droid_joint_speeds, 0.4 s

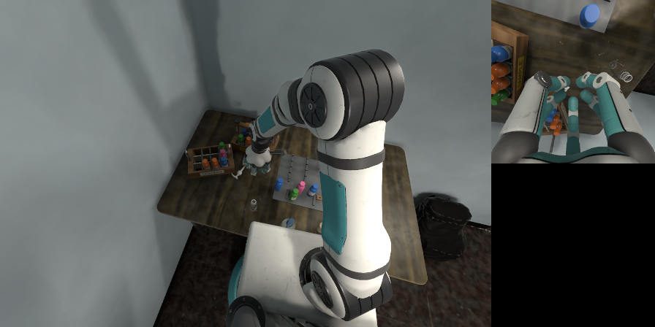R joints -31 31 118 1 30 -105, 450 241 162, 0 1 -100, -72 69 0, 27, tips 0 -22 146, 21 -7 146, 12 17 146, -12 18 146, -20 -6 147. Torso joints 742. Base. Camera 9 202 923, 51 10 -86, 20 -98 0

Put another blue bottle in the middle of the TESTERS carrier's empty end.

[0.43, -0.16, 0.35, -0.03, -0.18, -0.37, 0.83, 0.000, 0.000, 0.000, 0.000, 0.000, 0.000, 0.000, 0.000, 0.000, 0.000, 0.000, 0.000, 0.000, 0.000, 0.000, 0.000, 0.000, 0.000, 0.000]
